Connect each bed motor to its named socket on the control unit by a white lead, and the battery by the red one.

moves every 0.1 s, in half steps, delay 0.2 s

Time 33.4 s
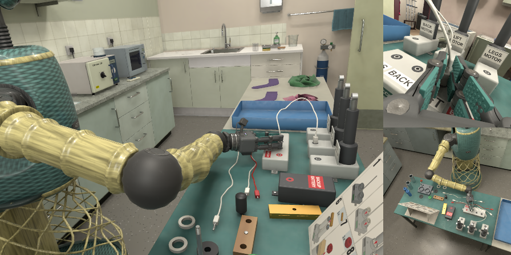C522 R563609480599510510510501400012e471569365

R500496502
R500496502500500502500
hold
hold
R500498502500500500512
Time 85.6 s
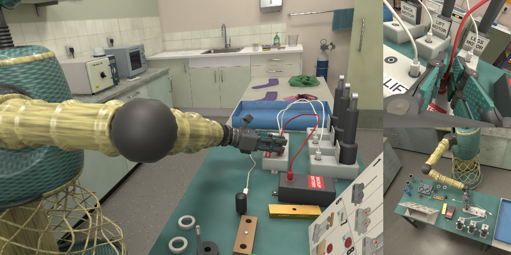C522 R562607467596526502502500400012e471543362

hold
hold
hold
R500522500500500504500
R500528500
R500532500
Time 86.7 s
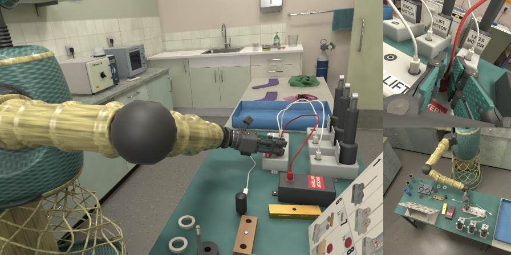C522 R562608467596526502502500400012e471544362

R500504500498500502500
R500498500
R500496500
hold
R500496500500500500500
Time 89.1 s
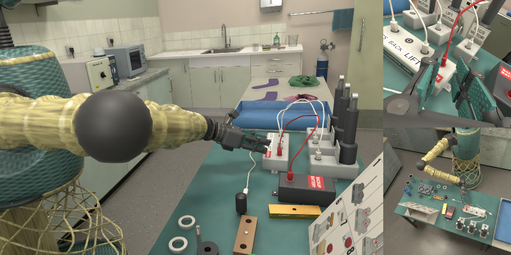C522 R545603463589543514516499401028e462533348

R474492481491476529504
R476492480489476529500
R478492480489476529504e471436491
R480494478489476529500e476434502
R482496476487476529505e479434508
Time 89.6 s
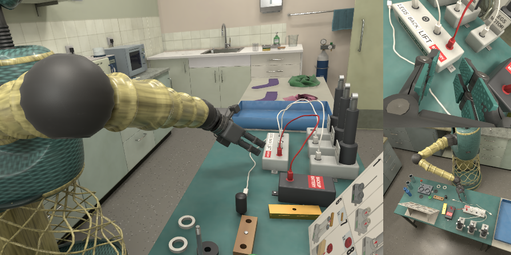C522 R537601458570565528538499408035e452518340

R484496476485476527500e485442513
R484496478484476525503e491456513
R486498477482476524500e497472512
R488500477482476524504
R488502477482474524500
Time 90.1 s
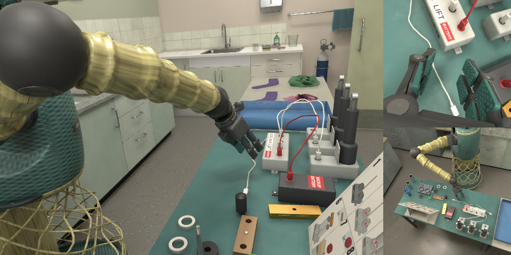C522 R532600452545583532558499419047e446503341

R488502477480476522503
R490504477478476520500
R492506477476476520500
R494508479476476520500
R494508479476476518500
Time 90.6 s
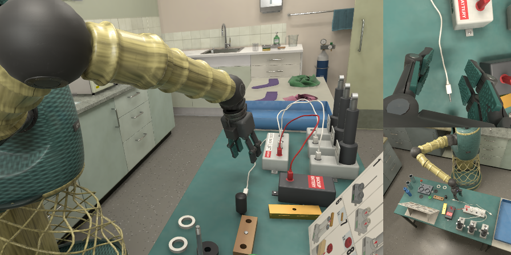C522 R529600445521595523575500434054e448502344

R494510479474476516500
R496510480474476516500
R498512484475476514500
R498514484473478511500
R498518484475480510500
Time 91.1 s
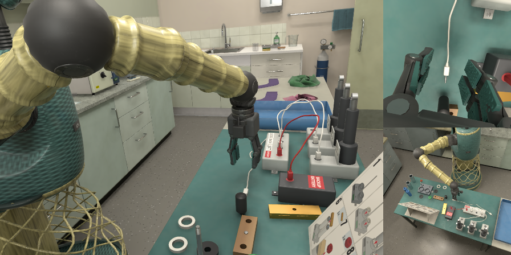C522 R528603439502600503588500453054e454500352

R499522488479482508500
R499528490485488505500
R499530492
R500520496
R500506500500500500500
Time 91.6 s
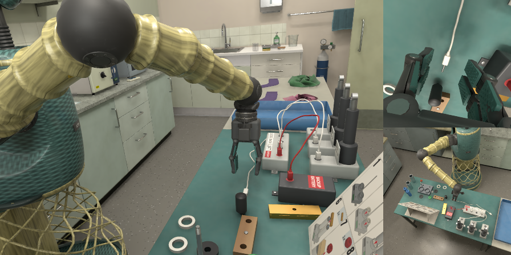C522 R527609435495598483595500469054e460499362

hold
hold
R500520502500500500471
R500540502
R500550502
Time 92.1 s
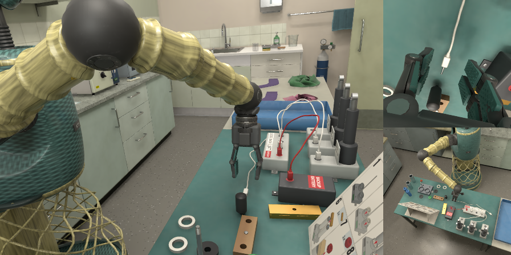C522 R527611435495598483595500470054e461500363

R502546502
R500536502
R500526500
R500512500
hold
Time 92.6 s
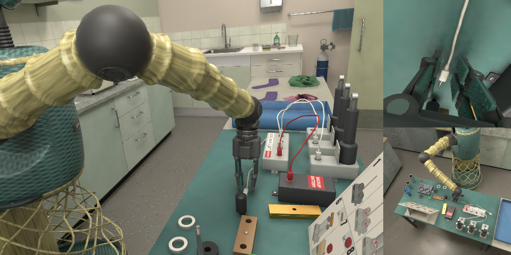C522 R528623435494598482595500470025e464506365

hold
R500506500498500500490
R500506500498500500490
R500506500498500502490
R500504500500500500485
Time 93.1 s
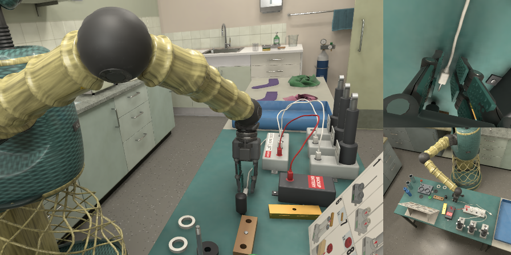C522 R527624435495598482595500470017e465506365

R500504500
hold
hold
R500504500500500500500
hold
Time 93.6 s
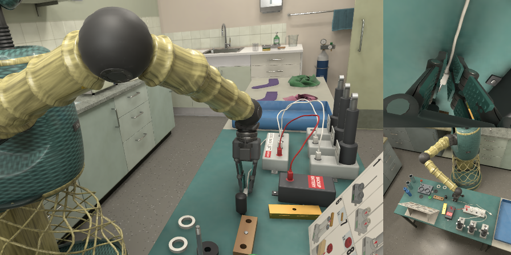C522 R528624435494598482595500470012e465506365

hold
R498480500
R498452502
R493418505
R485400509
R481394512504502500500
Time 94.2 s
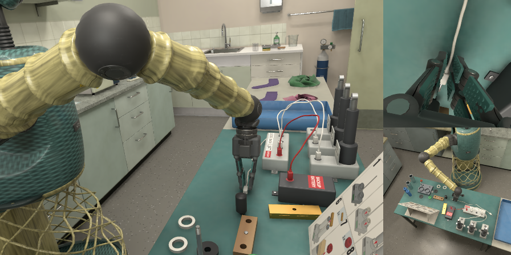C522 R528619435495598482595500470012e463504364

R481396514508506499500
R476396518512508497500
R476398522519510494500
R475396526523512490500
R475398526527514490500
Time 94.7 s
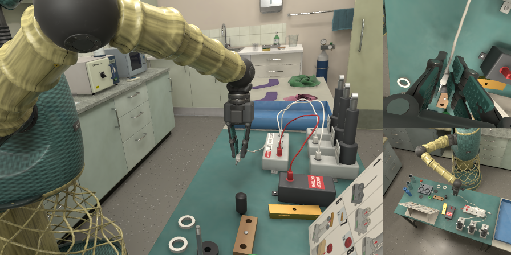C522 R522591439496599488594500467012e453491358

R475400528527516490500
R479400532527516489500
R479398536525516486500
R481398536525516486500
R482400539525516486500
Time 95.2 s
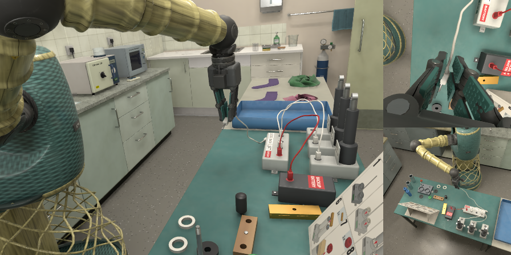C522 R516563446506599511589500454012e439485346

R486400541524518484500
R490402547524518484500
R491404551522518484500
R499408556522520482500
R506412563522520480500
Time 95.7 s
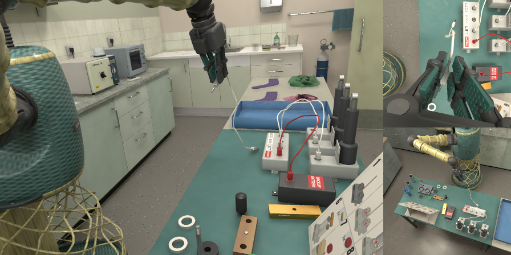C522 R512536457523592531580500440012e429479341

R515426572520522478500
R525442581520524478500
R534464588518524478500
R544484590516526477500e513444580
R552506591516526477500e519442598
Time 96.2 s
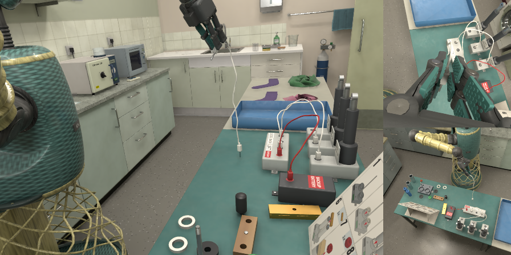C522 R514514475546579541566500425012e425467349

R556522590514526479500e520442612
R556534586510526479500e525450623
R554544583508526479500e534466628
R555556577508528481500e544484625
R554562569508528481500e555504620
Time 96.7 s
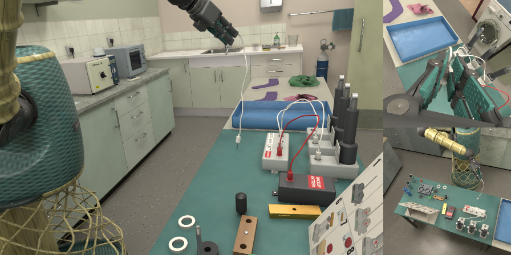C522 R529517501571562535544500410012e432451383

R552570565506530478500e563522618
R551576559504532480500
R551582553502532480500
R550586545502534480500
R551590535500534482500
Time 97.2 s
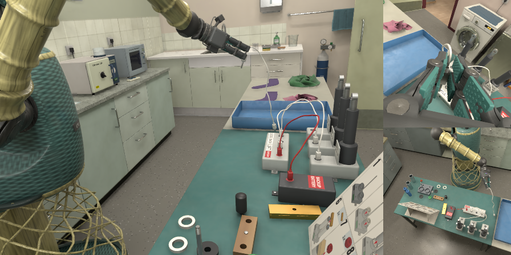C522 R541533518585548519521500402012e444454409

R554590527500534484500
R556590519498534484500
R561590514498536484500e543586617
R566588506496536484500
R568584500495534485500
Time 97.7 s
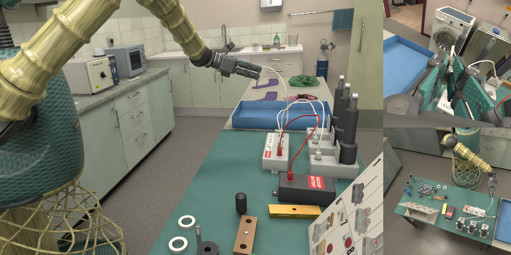C522 R556556527593535491490500400012e459471441

R573580493495530487500
R578574485495528489500
R582570482495524491500
R584568478497520494500
R585562472497514494500
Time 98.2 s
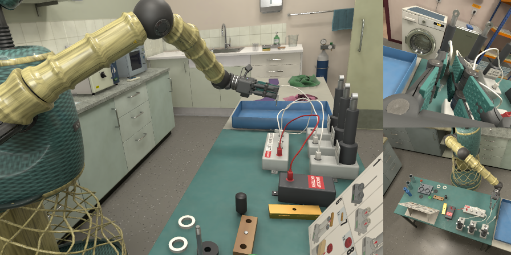C522 R575578527590523462461500408012e469498464

R585554468496508496500
R579542467
R571532467
R553520471
R536514479
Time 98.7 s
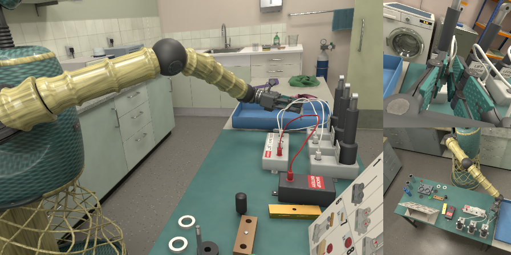C522 R598593521585519451450500413012e475527471

R517506488
hold
hold
hold
R498510498
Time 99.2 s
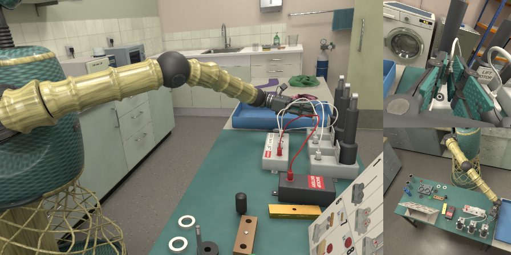C522 R607596516586518452451500413012e477534471

R497518494
R497520494
R497516494
R500510496
R502508496
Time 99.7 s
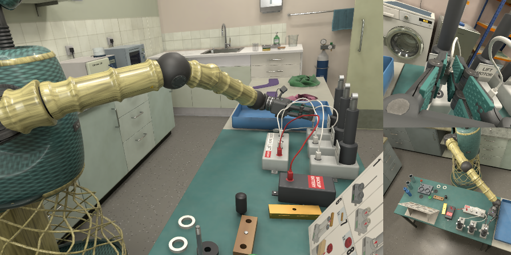C522 R607599515586518452451499413012e477536470

R502506498
R502506498
R502506500
R500506500
R500506500
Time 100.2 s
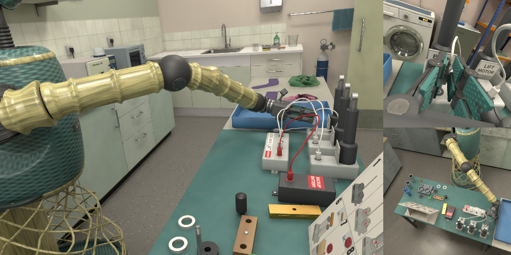C522 R607601514585518451451499413012e477537470

R500506500
hold
hold
hold
R500510500
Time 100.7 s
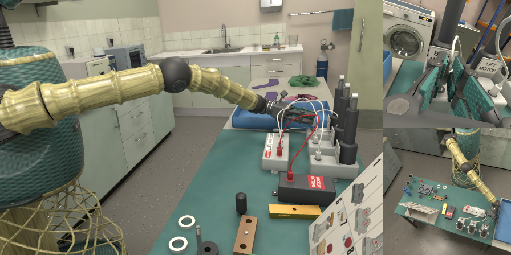C522 R607603515586518452451499413012e477539470

R500524500
R500534500502500500500
R500536498502500502500
R500540498502500504500
R502544498501500506500
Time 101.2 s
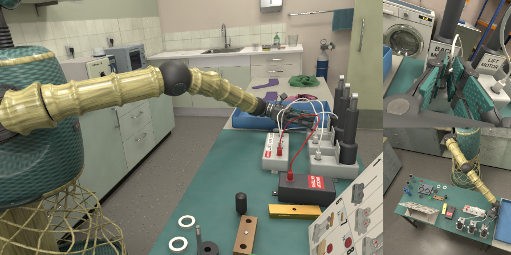C522 R607606515586518451451500413012e477542471

R502538500
hold
hold
R502524500
R500512500500498504500e500488500
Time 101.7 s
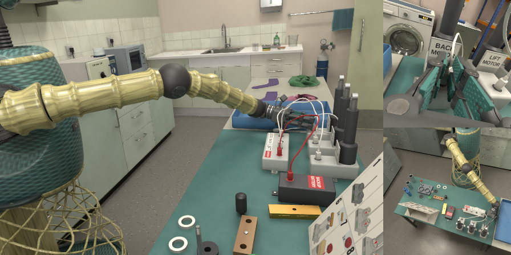C522 R607608514585518451450500413012e477544471

R500504500
R500498500500500502500
hold
hold
hold
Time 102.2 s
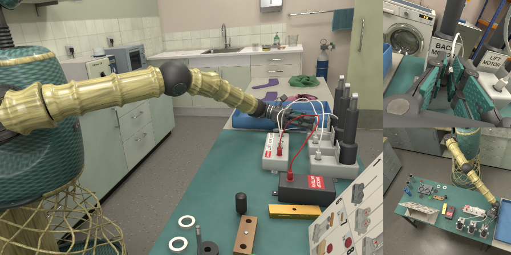C522 R607608514586518452451500413012e477542471

R500500500500500500512
hold
hold
hold
hold
hold
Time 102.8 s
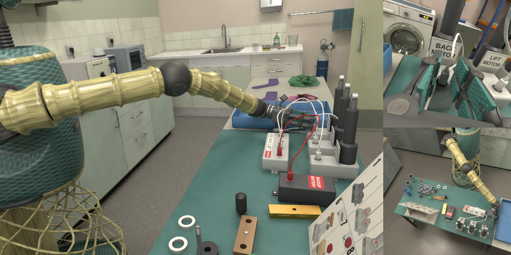C522 R607608514586519452451500413025e477542471

hold
R477496512
R455492526502500502500
R438488538507502509500
R434488544514504517503
R440490541522506524503
R455492532526506527500
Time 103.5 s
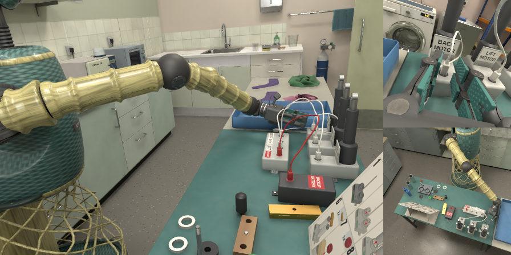C522 R599606519585522452451500413025e476535471

R467496527528506527500
R476502524528506527504
R482502520528506527500
R489502515528506527500
R495506512530506525500
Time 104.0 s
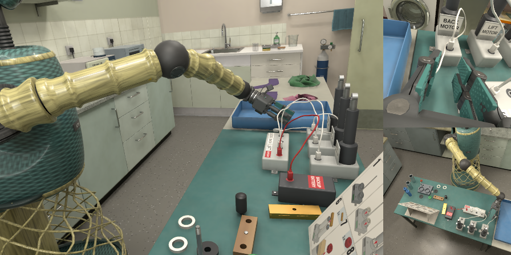C522 R587605528574551456446508416032e477526466

R499510510530504525500
R505512507530504525500
R508512505530504523503
R510514503528504521500
R510518501525504516500
